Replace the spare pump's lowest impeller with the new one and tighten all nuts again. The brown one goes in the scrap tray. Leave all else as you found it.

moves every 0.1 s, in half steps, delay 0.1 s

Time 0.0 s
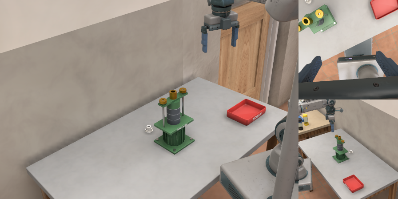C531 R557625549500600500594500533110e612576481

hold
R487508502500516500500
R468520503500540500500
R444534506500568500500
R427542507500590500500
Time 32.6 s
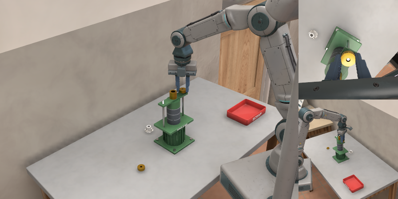C531 R525676563500600500599500489027e585584509

R498502499499378502500
R498500499499378502500
R498500499499378502500
R498500499499380502500
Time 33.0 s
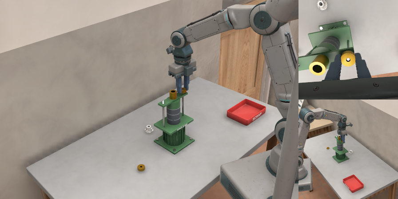C531 R525676563500600500574500568027e587584511

R498500499499380502500
R498500499499380502500
R498500499499380502500
R498500499499380502500
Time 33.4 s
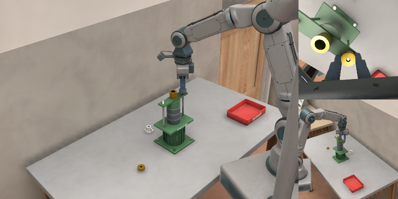C531 R525676563500600500497500600027e589584513

R498500499500380500500
R498500499500380500500
R498500499500380500500
R498500499500378500500
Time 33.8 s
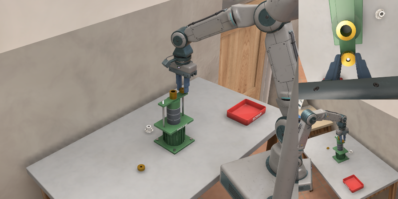C531 R525676564500600500423500564027e591585516

R500500500500404500500
R500500500500450500500
hold
hold
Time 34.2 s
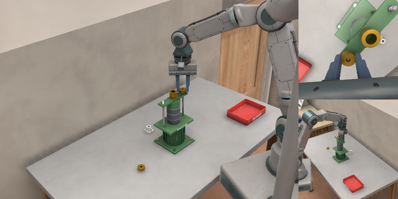C531 R524676563500600500400500505027e593585519

R498500499500500500510
hold
hold
hold
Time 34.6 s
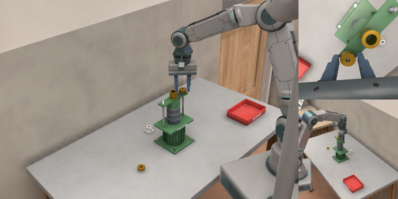C531 R524676563500600500400500504037e593586519

R502500501500508500500
R502500501500548500500
R500500500498592499500
R500500500498616499500
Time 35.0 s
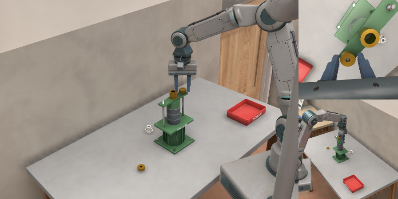C531 R524676564500600500401500517037e593585518

R500500500500620500500
R500500500500620500500
R501500498500620500500
R500500500500622500500
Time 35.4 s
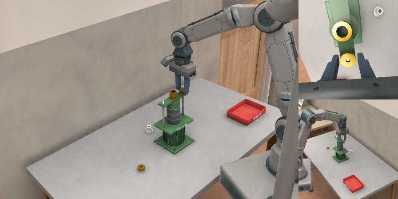C531 R524676563500600500446500584037e590585515

R500500500500622500500
R500500500500620500500
R500500500498620499500
R500500500498620499500
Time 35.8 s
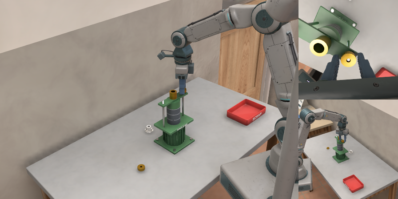C531 R524676563499600500529500596037e588584512

R500500500500622500500
R500500500501622498500
R500500500500620500500
R500500500500620500500
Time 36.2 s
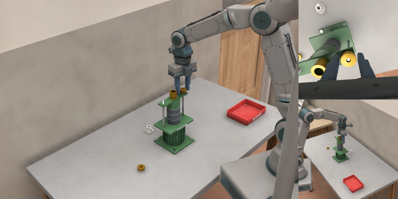C531 R524676563500600500591500541037e586584510

R502500501500620500500
R500500500498622499500
R500500500500622500500
R500500500500620500500
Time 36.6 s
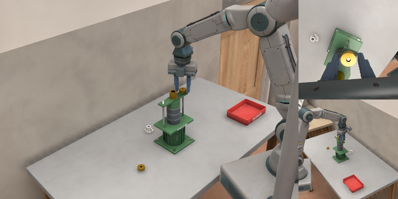C531 R524676563500600500591500458037e584584508

R501498498500620500500
R500500500500620500500
R500500500500614500463
R500500500500574500500
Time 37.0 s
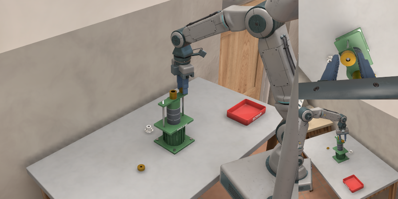C531 R524676563500600500528500404037e582584505

hold
R500500500500504500500
R500500500500492500500
R500500500500450500500
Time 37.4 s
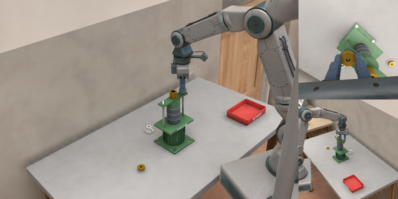C531 R524676564500600500495500400027e581584504

R500500500500404500500
R500500500500380500500
R500500500500376500500
R500500500500374500500
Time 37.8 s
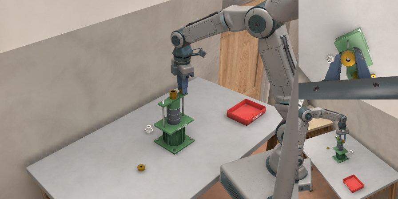C531 R524676563500600500548500412027e582584506

R500498500500374500500
R499498502500374500500
R499498502499374502500
R499498502499374502500
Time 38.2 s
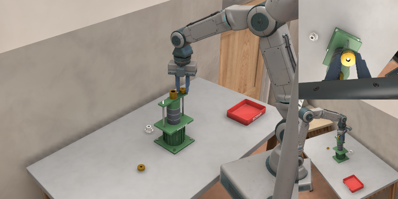C531 R524676563500600500598500482027e584584508

R499498502499374502500
R498498501499374502500
R498498501499374502500
R498498501499374502500
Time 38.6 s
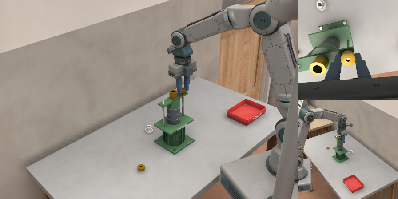C531 R525676563501600500576500565027e586584511

R498498501499374502500
R498498501499372502500
R496498501499372502500
R496498499499374502500
